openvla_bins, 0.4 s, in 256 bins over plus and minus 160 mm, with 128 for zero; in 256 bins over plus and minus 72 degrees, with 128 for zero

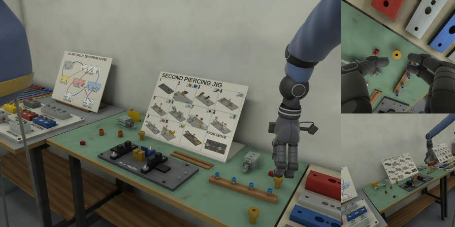R 336 174 875, -3 94 34, -17 33 -93, 41, tips 0 -32 159, 15 31 160, -15 31 160. Base. Camera 521, 2 -94 -34

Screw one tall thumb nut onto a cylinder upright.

132 154 143 128 127 128 62 128 130 128 128 126 128 128 126 128 128 128 128
